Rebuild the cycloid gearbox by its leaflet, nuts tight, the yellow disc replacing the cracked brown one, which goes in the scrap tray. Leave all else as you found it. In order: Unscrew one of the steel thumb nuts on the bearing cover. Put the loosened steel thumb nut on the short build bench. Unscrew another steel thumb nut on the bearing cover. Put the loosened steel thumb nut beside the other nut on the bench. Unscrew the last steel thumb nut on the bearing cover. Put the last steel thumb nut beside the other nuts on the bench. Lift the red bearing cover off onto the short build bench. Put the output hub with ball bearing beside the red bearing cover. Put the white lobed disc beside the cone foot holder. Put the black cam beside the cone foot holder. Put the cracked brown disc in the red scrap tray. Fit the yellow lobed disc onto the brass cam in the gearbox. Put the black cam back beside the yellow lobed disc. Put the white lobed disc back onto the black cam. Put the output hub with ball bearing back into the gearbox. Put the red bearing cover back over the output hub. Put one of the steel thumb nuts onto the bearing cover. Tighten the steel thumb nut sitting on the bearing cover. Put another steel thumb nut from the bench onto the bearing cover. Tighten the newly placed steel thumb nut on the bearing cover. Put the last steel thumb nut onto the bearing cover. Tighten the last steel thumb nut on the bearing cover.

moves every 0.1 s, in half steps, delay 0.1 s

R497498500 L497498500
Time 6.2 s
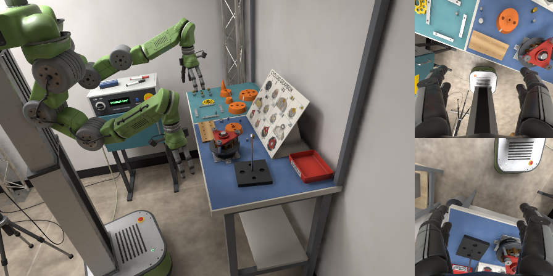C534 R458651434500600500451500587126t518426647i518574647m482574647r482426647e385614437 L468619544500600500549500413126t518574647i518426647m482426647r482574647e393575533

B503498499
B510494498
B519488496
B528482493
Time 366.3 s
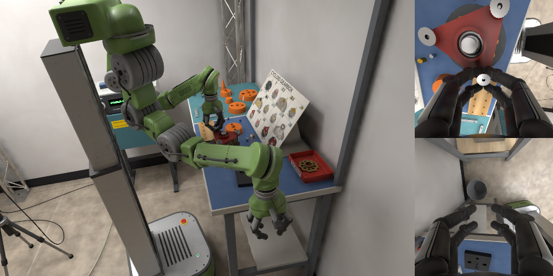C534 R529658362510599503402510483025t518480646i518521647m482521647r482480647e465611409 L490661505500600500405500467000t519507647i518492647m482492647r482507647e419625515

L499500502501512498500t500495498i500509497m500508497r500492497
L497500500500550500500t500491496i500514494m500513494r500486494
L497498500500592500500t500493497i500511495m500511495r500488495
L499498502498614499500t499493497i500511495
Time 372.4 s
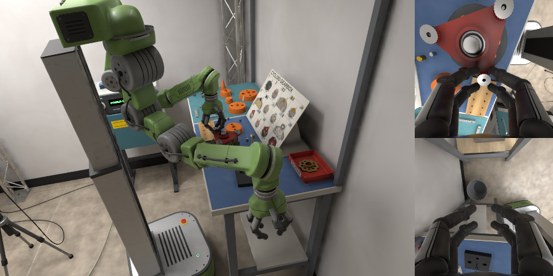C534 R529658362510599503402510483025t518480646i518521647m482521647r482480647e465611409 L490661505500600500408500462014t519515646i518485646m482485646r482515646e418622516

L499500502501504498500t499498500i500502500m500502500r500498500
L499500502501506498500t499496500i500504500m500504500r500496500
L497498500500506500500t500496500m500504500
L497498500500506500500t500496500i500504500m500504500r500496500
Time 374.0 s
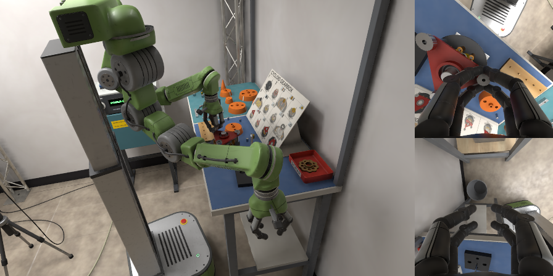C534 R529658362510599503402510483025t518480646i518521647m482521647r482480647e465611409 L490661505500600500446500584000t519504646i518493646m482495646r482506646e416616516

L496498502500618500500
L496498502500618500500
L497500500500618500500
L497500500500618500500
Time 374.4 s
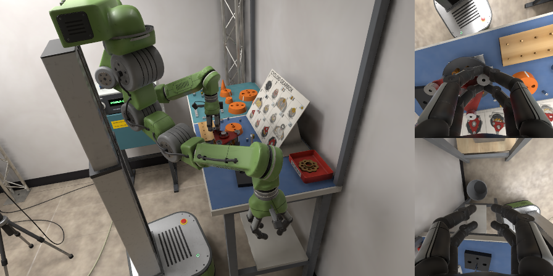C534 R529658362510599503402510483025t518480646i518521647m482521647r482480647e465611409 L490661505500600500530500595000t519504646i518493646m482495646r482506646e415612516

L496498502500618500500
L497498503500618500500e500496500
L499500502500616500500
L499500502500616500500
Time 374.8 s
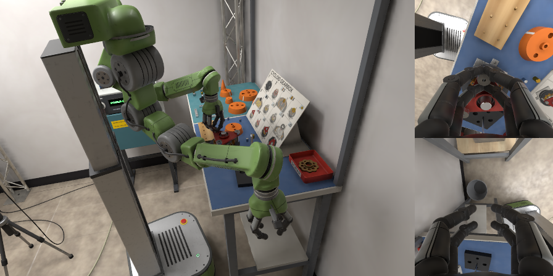C534 R529658362510599503402510483025t518480646i518521647m482521647r482480647e466612409 L490661505499600500592501539000t519504646i518493646m482495646r482506646e415610516

L496498502498618499500
L496500502498618499500
L499500502500618500500
L499500502501618498500
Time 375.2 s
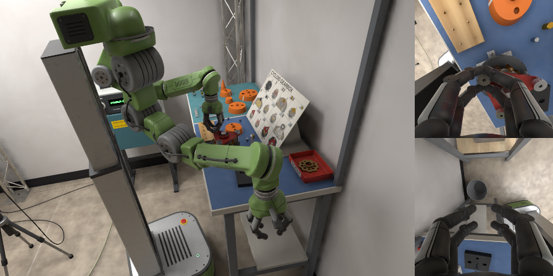C534 R529658362510599503402510483025t518480646i518521647m482521647r482480647e466611409 L490661505499600500590500456000t519504646i518493646m482495646r482506646e415606516

L497500500498618499500
L496498502498618499500
L497500503500618500500
L499500502500608500500
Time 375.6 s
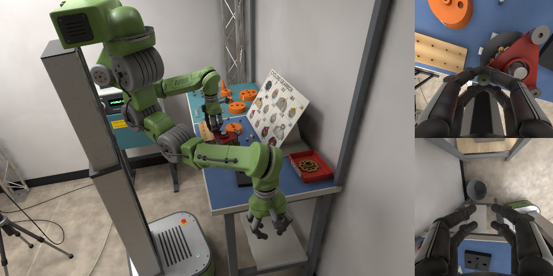C534 R529658362510599503402510483025t518480646i518521647m482521647r482480647e466611409 L490661506500600500534500406000t519504646i518493646m482495646r482506646e414605516

L497498500500568500500
L497500500500526500500
Lt499493497i500512495m500511495r500489495e503548500
Lt499494498i500510496m500509496r500491496e503548500
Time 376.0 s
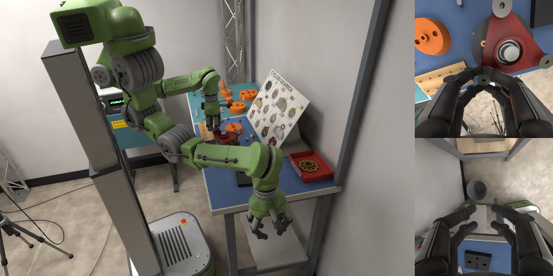C534 R529658362510599503402510483025t518480646i518521647m482521647r482480647e466611409 L490661505500600500482500402000t519504646i518493646m482495646r482506646e414605516

hold
hold
Re500498500 L497500500500498500500i500510496m500509496e500510500
Re500496500 L497500503500488500500t500498498i500506497m500504497r500495497e500518500
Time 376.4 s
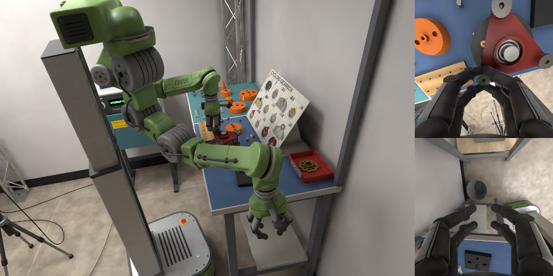C534 R529658362510599503402510483025t518480646i518521647m482521647r482480647e466611409 L490661505500600500483500401000t519504646i518493647m482495646r482506646e414605516

L497498503500448500500t500505499i500498499m500496499r500503499
L497498500500406500500t500510500i500493500m500491500r500508500
L497500500501386498500i500492501m500491501r500508501
L497500500501382498500i500493501m500494501r500507501
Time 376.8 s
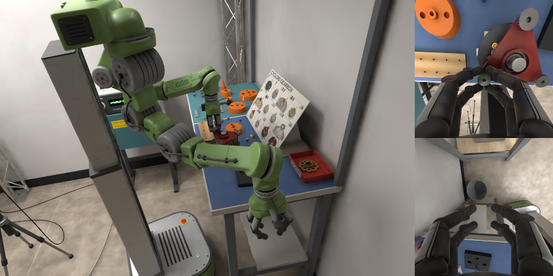C534 R529658362510599503402510483025t518480646i518521647m482521647r482480647e465611409 L490661506499600500529500404006t519512646i518490646m482490646r482511646e415609516

L499498502500382500500
L499498502500382500500i500499500m500499500r500501500
L497500500500382500500
L497500500500382500500
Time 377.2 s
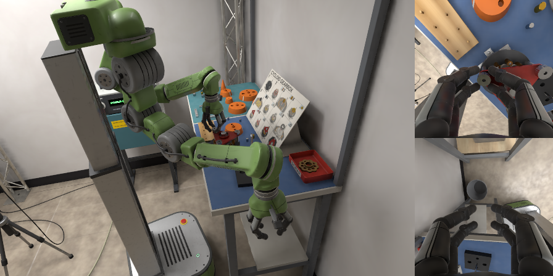C534 R529658362510599503402510483025t518480646i518521647m482521647r482480647e466611409 L490661506500600500596500471014t519515647i518485647m482485646r482515646e416615516

L497500500500382500500
L497498500500380500500
L497498500500380500500
L499500502500382500500
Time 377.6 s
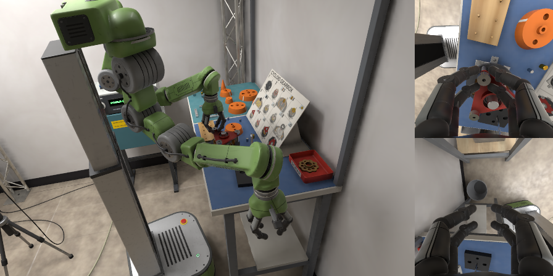C534 R529658362510599503402510483025t518480646i518521647m482521647r482480647e465611409 L490661505500600500589500546014t519515647i518485647m482485646r482515646e416618516

L497500503500382500500e503508500
L497500503500382500500
L497500500500380500500e500502500
Re500508500 L497500500500380500500e500496500
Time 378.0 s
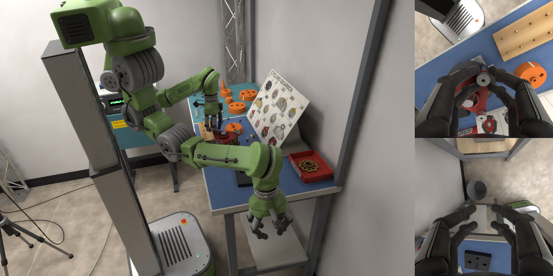C534 R529658362510599503402510483025t518480646i518521647m482521647r482480647e465611409 L490661506500600500522500598014t519515647i518485647m482485646r482515646e417621516

L497498500500382500500
L497498500500382500500e500504500
L497498500500382500500e500498500
L496500502500380500500e497498500
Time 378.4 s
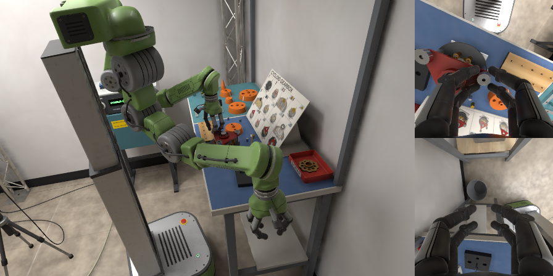C534 R529658362510599503402510483025t518480646i518521647m482521647r482480647e466611409 L490661505500600500431500572014t519515647i518485647m482485646r482515646e417621516

L497500500500382500500e497500500
L499498502498380499500e500500500
L499498502500382500500e500502500
L497500500500390500500
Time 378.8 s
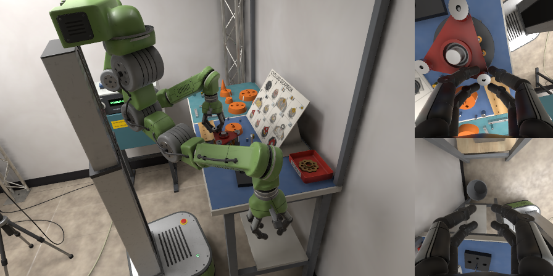C534 R529658362510599503402510483025t518480646i518521647m482521647r482480647e466611409 L490661506500600500400500493014t519515647i518485647m482485646r482515646e417621516

L497500500501430498500
L497498500500472500500
hold
hold
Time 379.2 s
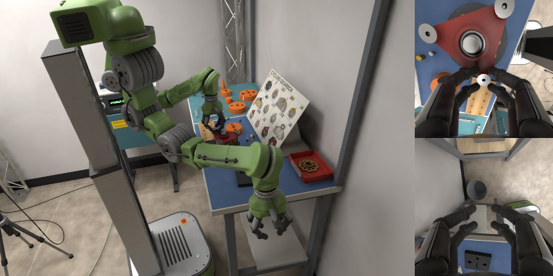C534 R529658362510599503402510483025t518480646i518521647m482521647r482480647e466611409 L490661506500600500407500462014t519515647i518485647m482485646r482515646e418623516

L497500500500504497500t500497500i500503500m500503500r500498500
L497500500500506497500t500495500i500505500m500505500r500496500
L499500502500506500500i500505500r500496500
L499498502500506500500t500495500i500506500m500505500r500495500
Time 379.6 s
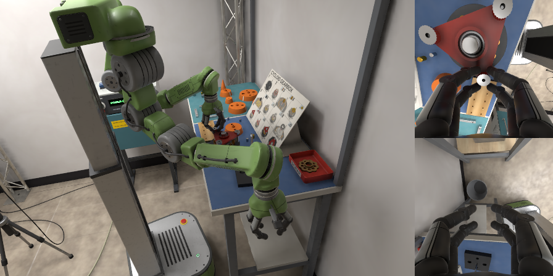C534 R529658362510599503402510483025t518480646i518521647m482521647r482480647e466611409 L490661505500600500406500465006t519510647i518489647m482489647r482512646e417623516

L499498502500506500500t500495500i500506500m500505500r500495500
L496500502500506500500t500495500i500506500m500505500r500495500
L496500502500504500500m500505500r500495500
L497500500500512500500t500498499i500504498m500503499r500498499
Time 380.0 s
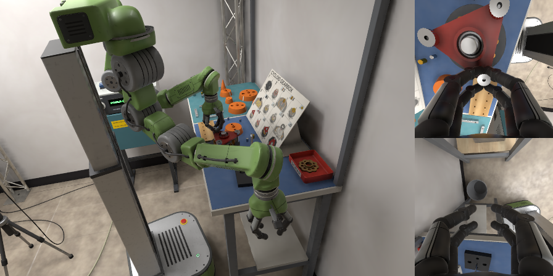C534 R529658362510599503402510483025t518480646i518521647m482521647r482480647e466611409 L490661505500600500405500469000t519507647i518493648m482493647r482508647e417623516

L497500500500552500500t500493497i500511495m500509496r500492496
L497500500500594500500t500492496i500513494m500511495r500490495
L497498500500614500500t499492496i500513494m500511495r500489495
L497498500500616500500t499492496i500514494m500511495r500488495
